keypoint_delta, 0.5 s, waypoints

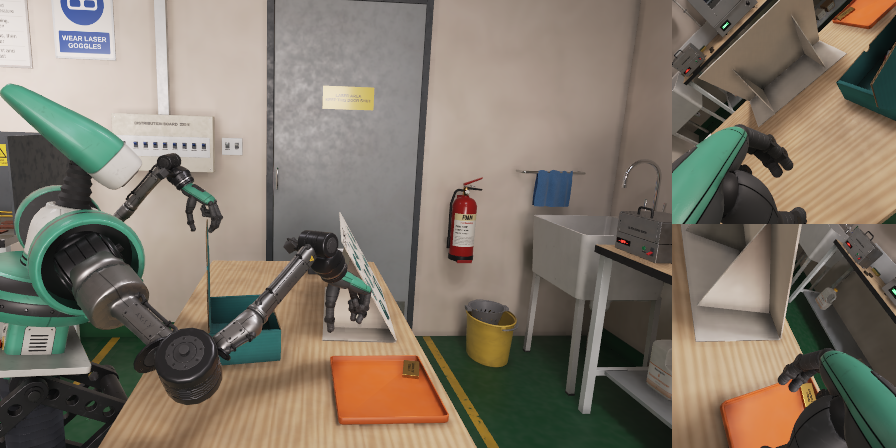R 31 426 1029, -1 100 0, 70 1 72, 66, tips 15 6 124, 24 87 125, 6 88 125, -10 40 66, -21 39 59. L -399 322 1480, 0 100 -1, -100 0 5, 40, tips 16 -19 124, 23 -74 125, 6 -74 125, -10 -41 66, -22 -39 59. Base. Camera 546, 1 20 98, 100 -3 0

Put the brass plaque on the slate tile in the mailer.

R598513488478500546526499458t500500500i500500500m500500500r500500500l500500500 L500500500496500500505500500t500501500i500500500m500500500r500500500l500501500 B500500500
